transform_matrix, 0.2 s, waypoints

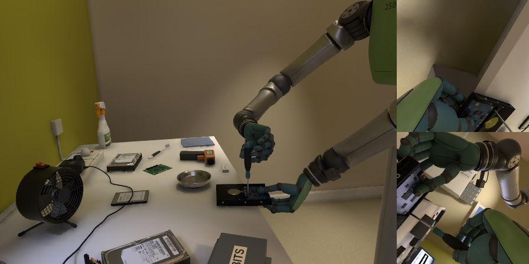R 574 -11 136, 76 64 -14, -65 76 -7, 13, tips 15 31 126, 21 59 125, 4 58 124, -12 66 122, -27 70 109. L 527 -25 4, 84 -54 -6, -4 -18 98, 10, tips 16 -30 126, 22 -57 124, 4 -54 122, -12 -53 120, -28 -62 109. Camera 878 607 373, -25 -94 -24, -96 27 -4
right matrix: -0.061 -0.650 0.758 0.574 -0.138 0.757 0.638 -0.011 -0.989 -0.066 -0.136 0.136; gripper: 0.013; thumb: 0.015 0.031 0.126; index: 0.021 0.059 0.125; middle: 0.004 0.058 0.124; ring: -0.012 0.066 0.122; little: -0.027 0.070 0.109
left matrix: 0.539 -0.044 0.841 0.527 0.824 -0.178 -0.537 -0.025 0.174 0.983 -0.060 0.004; gripper: 0.010; thumb: 0.016 -0.030 0.126; index: 0.022 -0.057 0.124; middle: 0.004 -0.054 0.122; ring: -0.012 -0.053 0.120; little: -0.028 -0.062 0.109

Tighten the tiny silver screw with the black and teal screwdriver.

right matrix: -0.034 -0.777 0.629 0.576 -0.147 0.626 0.766 -0.012 -0.989 -0.066 -0.136 0.136; gripper: 0.000; thumb: 0.017 0.059 0.115; index: 0.020 0.046 0.120; middle: 0.005 0.047 0.118; ring: -0.012 0.065 0.122
left matrix: 0.539 -0.043 0.841 0.527 0.824 -0.181 -0.537 -0.025 0.175 0.983 -0.062 0.002; gripper: 0.000; thumb: 0.015 -0.052 0.120; index: 0.021 -0.048 0.121; middle: 0.005 -0.049 0.119; little: -0.027 -0.063 0.109
